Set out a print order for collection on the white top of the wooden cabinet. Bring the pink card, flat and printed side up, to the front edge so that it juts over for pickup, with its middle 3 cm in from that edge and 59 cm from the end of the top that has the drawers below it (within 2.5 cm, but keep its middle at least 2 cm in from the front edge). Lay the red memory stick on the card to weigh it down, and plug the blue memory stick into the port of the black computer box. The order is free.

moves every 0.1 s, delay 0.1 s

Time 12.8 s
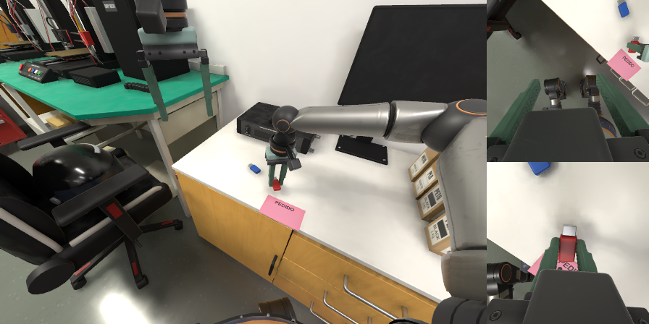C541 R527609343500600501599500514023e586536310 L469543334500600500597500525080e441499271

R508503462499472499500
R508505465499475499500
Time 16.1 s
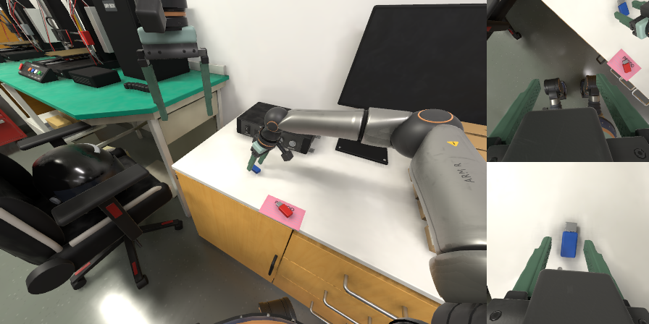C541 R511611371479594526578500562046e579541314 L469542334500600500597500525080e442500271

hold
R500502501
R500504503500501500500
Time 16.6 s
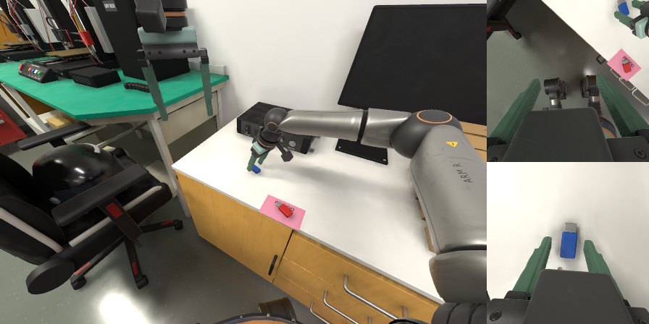C541 R511612372479594527578500562046e579542315 L469542334500600500597500525080e442500271

R500505500
R500506500
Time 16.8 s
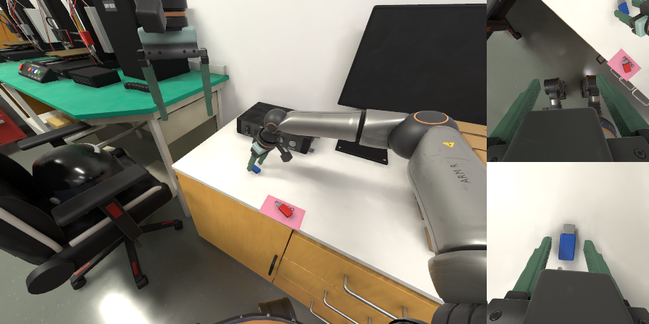C541 R511613373479594527579500561046e578542315 L469543334500600500597500525080e442500271

R500506500
R500506500
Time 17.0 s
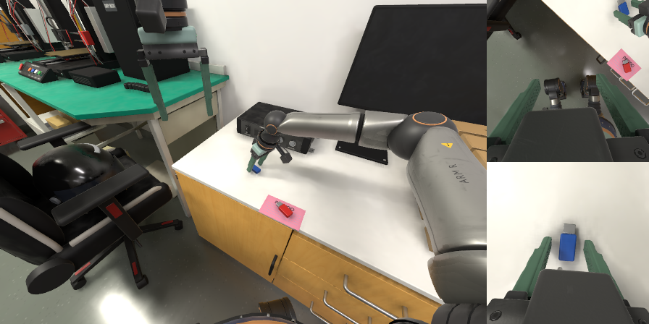C541 R511614373479594527579500561046e578543315 L469542334500600500597500525080e442500271

R499506500
R499505500
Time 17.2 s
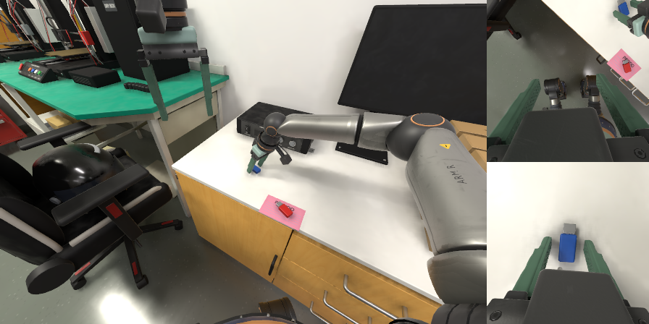C541 R511616373479594527579500561046e578544315 L469542334500600500597500525080e442500271

R500506500
R500500500
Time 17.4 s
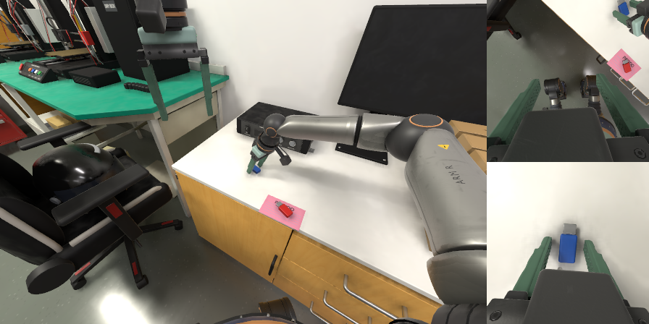C541 R511616373479594527579500561046e578544315 L469542334500600500597500525080e442500271

hold
hold
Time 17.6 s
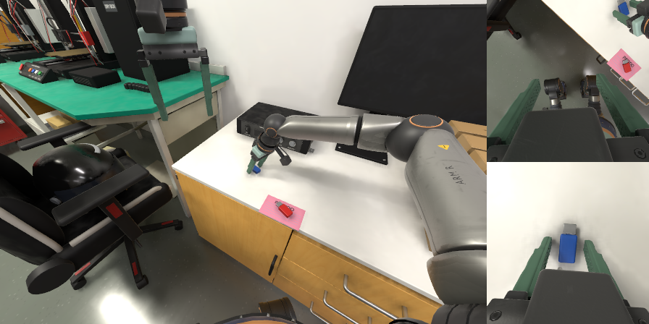C541 R511616372479594527579500561046e578544315 L469543334500600500597500525080e442500271

hold
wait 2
R500500500500500500460
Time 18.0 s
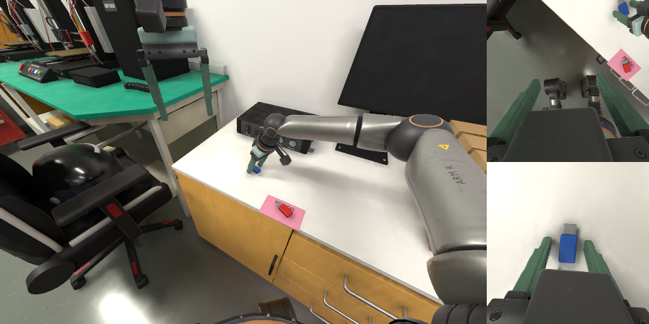C541 R511616373479594527579500561046e578544315 L469542334500600500597500525080e442500271

R500500500500500500460
R500500500500500500460
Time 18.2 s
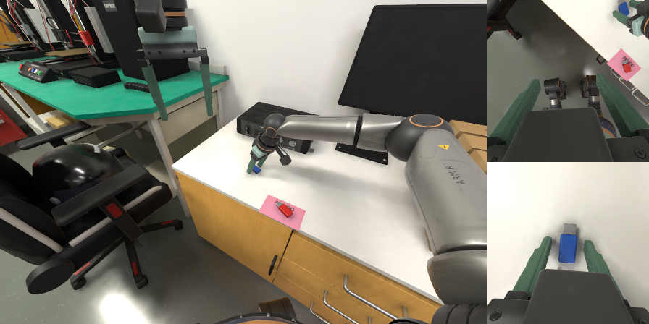C541 R511616373479594527579500561037e578544315 L469542334500600500597500525080e442500271

R500500500500500500467
hold
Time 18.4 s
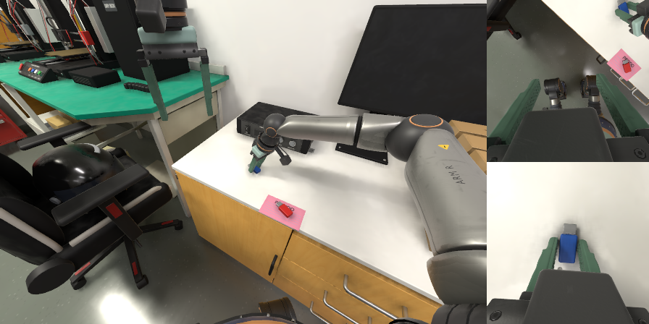C541 R511616373479594527579500561024e578544315 L469542334500600500597500525080e442500271

hold
hold
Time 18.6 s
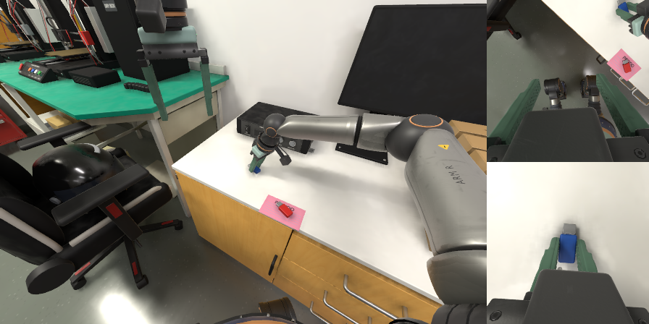C541 R511616373479594527579500561023e578544315 L469542334500600500597500525080e442500271

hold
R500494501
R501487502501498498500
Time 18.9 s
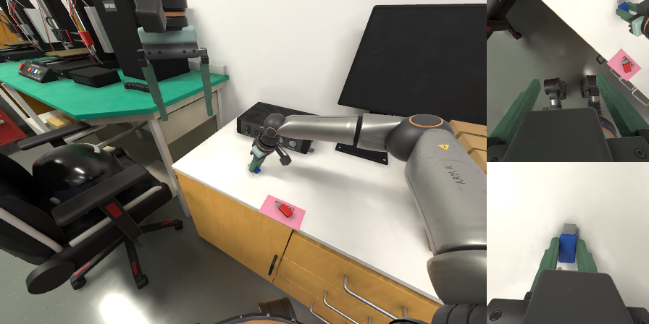C541 R511616373479594527579500561023e578544315 L469542334500600500597500525080e442500271

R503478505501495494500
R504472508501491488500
